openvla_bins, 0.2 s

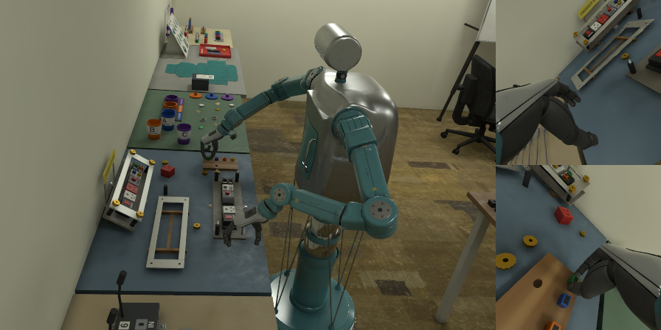R -185 -39 2067, -9 87 49, -99 -5 -10, 3, tips 15 34 124, 16 60 126, 7 44 69. L -16 243 1409, -9 87 49, 99 5 10, 73, tips 15 -3 124, 21 -91 126, 4 -91 125. Base. Camera 1023, 9 -87 -49

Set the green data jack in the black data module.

130 115 119 128 120 123 0 128 128 128 128 128 128 128 128 126 128 128 128 128 128 128 193 128 128 128 128 128 128 128 128 128 128 128 128
